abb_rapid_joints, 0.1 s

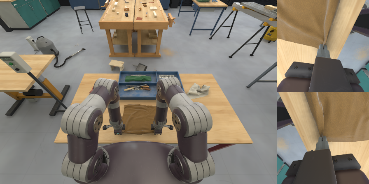R joints -13 41 49 103 0 -13 -77, 295 -135 824, 1 0 -100, 100 0 1, 2. L joints -12 37 55 100 1 -11 -79, 292 139 825, 0 0 -100, -100 0 0, 2. Torso joints 810. Base. Head 0 52. Camera 18 0 1678, 61 0 -79, 0 -100 0
T_ROB_R: MoveAbsJ [-13.0,40.6,49.3,102.8,0.4,-13.2,-77.4], vmax, fine, tool0;
T_ROB_R: g_MoveTo 1.8;
T_ROB_L: MoveAbsJ [-12.4,36.9,54.6,99.6,1.5,-11.2,-79.2], vmax, fine, tool0;
T_ROB_L: g_MoveTo 2.2;
Set_torso [809.6];
Set_base [0.0,0.0,0.0];
Set_head [0.0,52.1];

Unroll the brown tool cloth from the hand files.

T_ROB_R: MoveAbsJ [-13.3,41.3,50.5,102.8,0.1,-15.1,-77.0], vmax, fine, tool0;
T_ROB_R: g_MoveTo 0.0;
T_ROB_L: MoveAbsJ [-12.9,37.5,55.7,99.8,1.0,-12.9,-78.2], vmax, fine, tool0;
T_ROB_L: g_MoveTo 0.0;
Set_base [0.1,0.0,0.0];
